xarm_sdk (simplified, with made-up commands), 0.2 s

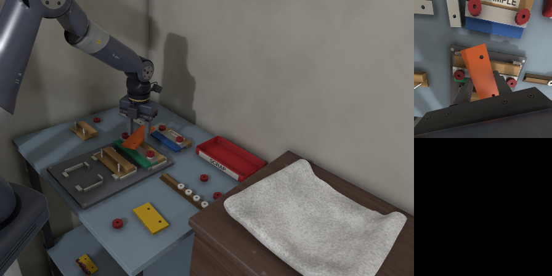R 472 -229 83, -1 1 -100, -13 -99 -1, 48. Camera -380 -543 652, 84 9 -53, 17 -98 10
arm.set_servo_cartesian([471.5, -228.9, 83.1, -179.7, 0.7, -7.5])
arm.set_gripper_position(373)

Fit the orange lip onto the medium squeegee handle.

arm.set_servo_cartesian([426.5, -203.7, 82.6, -178.2, 1.3, 18.5])
arm.set_gripper_position(298)
